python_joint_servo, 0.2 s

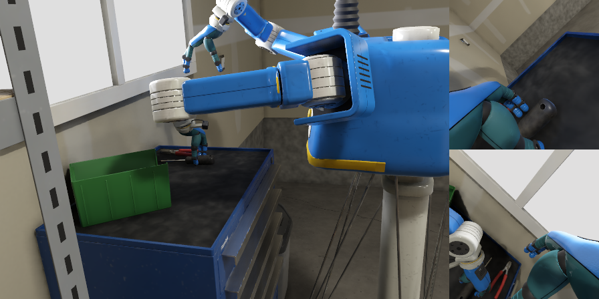R joints 85 61 -43 121 -103 104 -107, 497 -112 319, 0 0 -100, 100 0 0, 96, tips 15 -12 123, 21 106 124, 4 106 125. L joints 81 35 -85 90 102 -40 -24, 527 -86 22, 0 0 -100, -6 100 0, 55, tips 15 -12 124, 21 -82 126, 4 -82 126. Torso joints 688. Camera -3 1090 461, 33 -89 -31, -94 -33 -7
right.servo_j([1.492, 1.070, -0.759, 2.118, -1.801, 1.807, -1.865])
right.gripper.move(0.096)
right.move_thumb(0.015, -0.012, 0.123)
right.move_index(0.021, 0.106, 0.124)
right.move_middle(0.004, 0.106, 0.125)
left.servo_j([1.414, 0.616, -1.491, 1.563, 1.778, -0.706, -0.422])
left.gripper.move(0.055)
left.move_thumb(0.015, -0.012, 0.124)
left.move_index(0.021, -0.082, 0.126)
left.move_middle(0.004, -0.082, 0.126)
torso.move(0.688)

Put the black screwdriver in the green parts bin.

left.gripper.move(0.030)
left.move_thumb(0.015, -0.025, 0.124)
left.move_index(0.021, -0.070, 0.125)
left.move_middle(0.004, -0.069, 0.125)
